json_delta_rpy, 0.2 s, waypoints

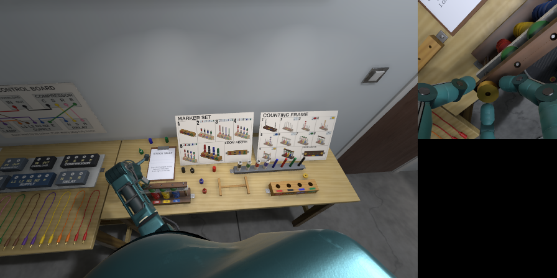R 552 21 955, 0 -1 -100, -97 23 0, 35, tips 0 -26 153, 22 13 152, -23 13 152. Base. Head -35 52. Camera 91 -43 1726, 51 -35 -79, -57 -82 0

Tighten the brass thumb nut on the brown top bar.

{"arm": {"position": {"x": 0.1, "y": -0.2, "z": -0.5}, "rotation": {"roll": 0.3, "pitch": -0.2, "yaw": 3.4}, "grip": 0.18, "thumb": {"thumb_x": 0.0, "thumb_y": 5.0, "thumb_z": 0.0}, "index": {"index_x": -3.4, "index_y": -1.6, "index_z": -0.1}, "middle": {"middle_x": 3.4, "middle_y": -1.6, "middle_z": 0.0}}, "base": {"forward": 0.1, "left": 0.0, "turn_left": 0.0}, "head": {"pan": 0.1, "tilt": 0.0}}
